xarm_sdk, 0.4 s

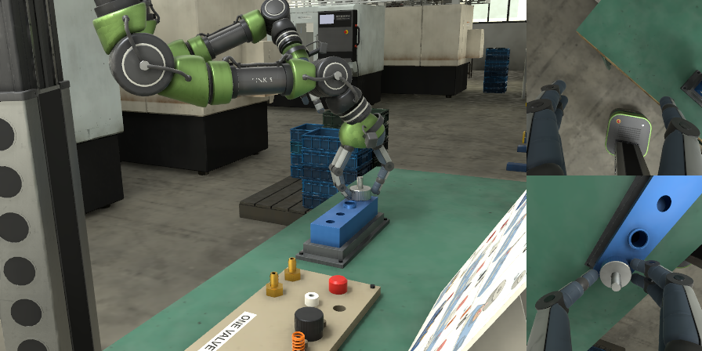R 570 -75 84, 0 0 -100, -99 -14 0, 45, tips 0 -31 145, 12 30 146, -12 30 146. L 507 237 219, 37 7 -93, 8 -100 -4, 126, tips 0 75 145, 12 -74 147, -12 -74 147. Base. Camera 376 -1107 397, 0 97 -26, 100 -1 -3
right.set_servo_cartesian([570.2, -75.3, 84.4, 180.0, 0.2, -81.9])
right.set_gripper_position(301)
right.move_thumb(0.0, -31.3, 145.0)
right.move_index(11.5, 30.5, 146.4)
right.move_middle(-11.5, 30.5, 146.3)
left.set_servo_cartesian([506.8, 236.6, 219.0, -177.4, -22.0, 3.8])
left.set_gripper_position(850)
left.move_thumb(0.0, 75.2, 145.4)
left.move_index(11.5, -74.1, 146.5)
left.move_middle(-11.5, -74.1, 146.5)
base.move(0.0, 0.0, 0.0)

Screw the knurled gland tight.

right.set_servo_cartesian([570.5, -76.3, 84.7, 179.9, 0.2, -88.6])
right.set_gripper_position(240)
right.move_thumb(0.0, -27.3, 145.0)
right.move_index(11.5, 25.5, 146.4)
right.move_middle(-11.5, 26.5, 146.3)
left.set_servo_cartesian([506.5, 236.5, 219.0, -177.3, -22.0, 3.8])
base.move(-0.1, -0.2, 0.0)
